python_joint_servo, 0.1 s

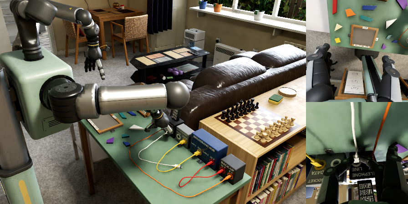R joints 92 34 -115 107 -53 -31 67, 591 -141 51, 48 5 -88, 0 100 5, 9, tips 0 -15 144, 23 83 143, 0 12 147, -23 77 146. L joints 148 47 -130 128 -73 33 -108, 413 255 300, 0 0 -100, 0 -100 0, 126, tips 0 76 145, 23 -74 147, 0 -74 147, -23 -74 147. Torso joints 690. Base. Camera -177 -974 857, 55 68 -49, 78 -63 0
right.servo_j([1.614, 0.602, -2.006, 1.869, -0.932, -0.539, 1.177])
right.gripper.move(0.009)
right.move_thumb(0.000, -0.015, 0.144)
right.move_index(0.023, 0.083, 0.143)
right.move_middle(0.000, 0.012, 0.147)
right.move_ring(-0.023, 0.077, 0.146)
left.servo_j([2.588, 0.828, -2.263, 2.233, -1.283, 0.574, -1.885])
left.gripper.move(0.126)
left.move_thumb(0.000, 0.076, 0.145)
left.move_index(0.023, -0.074, 0.147)
left.move_middle(0.000, -0.074, 0.147)
left.move_ring(-0.023, -0.074, 0.147)
torso.move(0.690)
base.move(0.000, 0.000, 0.000)

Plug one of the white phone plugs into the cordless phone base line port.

right.servo_j([1.613, 0.596, -2.010, 1.850, -0.920, -0.533, 1.164])
right.gripper.move(0.000)
right.move_thumb(0.000, 0.015, 0.127)
right.move_index(0.023, 0.089, 0.140)
right.move_middle(0.000, -0.030, 0.117)
right.move_ring(-0.023, 0.078, 0.145)
left.servo_j([2.584, 0.828, -2.264, 2.233, -1.281, 0.571, -1.885])
torso.move(0.691)
